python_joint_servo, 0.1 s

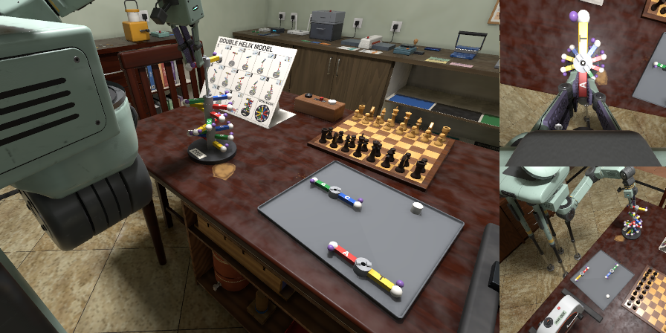R joints -81 106 61 102 74 101 153, 666 202 300, 25 0 -97, 0 -100 0, 13. Torso joints 605. Base. Camera 107 -290 461, 72 42 -56, 51 -86 1
arm.servo_j([-1.419, 1.845, 1.056, 1.777, 1.295, 1.769, 2.663])
arm.gripper.move(0.013)
torso.move(0.605)
base.move(0.000, 0.000, 0.000)

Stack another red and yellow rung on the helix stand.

arm.servo_j([-1.423, 1.836, 1.062, 1.790, 1.302, 1.761, 2.660])
arm.gripper.move(0.000)
